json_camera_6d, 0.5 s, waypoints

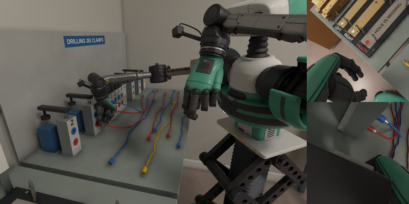R -250 101 863, -19 98 4, 39 4 92, 7, tips 12 37 124, 27 59 126, 6 59 126, -10 43 56, -22 42 51. L 109 19 469, 8 81 58, 50 -54 68, 24, tips 15 -27 124, 24 -67 125, 7 -67 125, -10 -41 66, -21 -39 60. Base. Camera 1310, 0 -94 -35
{"right": {"position": [-0.250, 0.101, 0.863], "rotation": [-0.902, -0.185, 0.391, 0.391, 0.041, 0.920], "gripper": 0.007, "thumb": [0.012, 0.037, 0.124], "index": [0.027, 0.059, 0.126], "middle": [0.006, 0.059, 0.126], "ring": [-0.010, 0.043, 0.056], "little": [-0.022, 0.042, 0.051]}, "left": {"position": [0.109, 0.019, 0.469], "rotation": [-0.862, -0.234, 0.450, 0.500, -0.541, 0.676], "gripper": 0.024, "thumb": [0.015, -0.027, 0.124], "index": [0.024, -0.067, 0.125], "middle": [0.007, -0.067, 0.125], "ring": [-0.010, -0.041, 0.066], "little": [-0.021, -0.039, 0.060]}, "base": [0.000, 0.000, 0.000]}

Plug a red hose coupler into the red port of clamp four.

{"right": {"position": [-0.271, 0.099, 0.863], "rotation": [-0.903, -0.215, 0.371, 0.367, 0.060, 0.928], "gripper": 0.000, "thumb": [0.020, 0.073, 0.105], "index": [0.020, 0.039, 0.117], "middle": [0.005, 0.039, 0.115], "ring": [-0.011, 0.042, 0.056], "little": [-0.021, 0.042, 0.051]}, "left": {"position": [0.111, 0.019, 0.468], "rotation": [-0.862, -0.237, 0.449, 0.501, -0.539, 0.677], "gripper": 0.025, "thumb": [0.015, -0.027, 0.124], "index": [0.024, -0.066, 0.126], "middle": [0.007, -0.066, 0.125], "ring": [-0.010, -0.041, 0.067], "little": [-0.022, -0.039, 0.060]}, "base": [-0.001, 0.000, -0.001]}
